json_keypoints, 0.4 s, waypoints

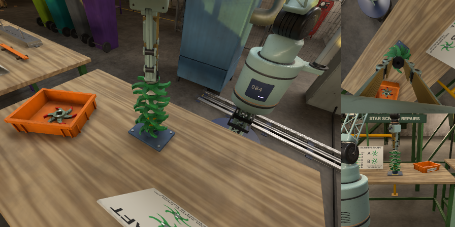R 742 -327 1087, 0 0 -100, 85 52 0, 42. Base. Camera 1098 -48 1320, -65 -36 -68, -54 84 8
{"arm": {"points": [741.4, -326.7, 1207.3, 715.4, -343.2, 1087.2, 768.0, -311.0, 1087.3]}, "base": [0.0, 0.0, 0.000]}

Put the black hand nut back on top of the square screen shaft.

{"arm": {"points": [741.2, -325.8, 1206.3, 718.2, -324.2, 1086.3, 764.1, -328.3, 1086.3]}, "base": [0.0, 0.1, 0.000]}
